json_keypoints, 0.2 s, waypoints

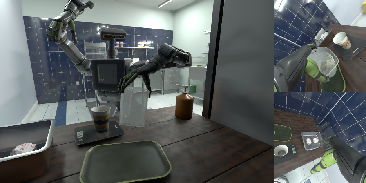R 454 10 1172, 0 0 -100, 100 0 0, 96, tips 15 -12 123, 21 106 124, 4 106 125, -13 107 122, -28 104 102. L 466 362 945, 28 -7 -96, -55 80 -22, 96, tips 15 9 122, 21 -118 116, 5 -115 120, -12 -112 119, -28 -109 99. Camera 1011 562 1087, -92 -33 -22, -34 94 0
{"right": {"points": [454.2, 9.8, 1292.4, 396.0, 9.5, 1172.5, 512.0, 9.6, 1172.3], "thumb": [14.9, -12.0, 123.1], "index": [21.1, 105.6, 124.2], "middle": [3.9, 106.3, 125.3], "ring": [-12.6, 106.7, 121.6], "little": [-28.2, 104.3, 102.2]}, "left": {"points": [432.8, 370.0, 1059.4, 434.3, 408.4, 931.8, 498.4, 315.1, 957.2], "thumb": [15.3, 9.4, 122.3], "index": [21.5, -117.9, 115.7], "middle": [4.6, -115.4, 120.1], "ring": [-12.5, -111.6, 118.8], "little": [-28.1, -109.2, 99.0]}}

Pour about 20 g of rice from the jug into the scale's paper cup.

{"right": {"points": [454.2, 9.5, 1292.4, 396.0, 9.4, 1172.5, 512.0, 9.5, 1172.3]}, "left": {"points": [441.0, 319.6, 1054.7, 463.2, 360.5, 929.8, 519.6, 264.5, 962.3], "thumb": [13.7, -27.6, 123.3], "index": [20.4, -96.6, 122.6], "middle": [4.9, -97.4, 123.0], "ring": [-12.0, -107.2, 120.2], "little": [-28.4, -110.2, 98.3]}}
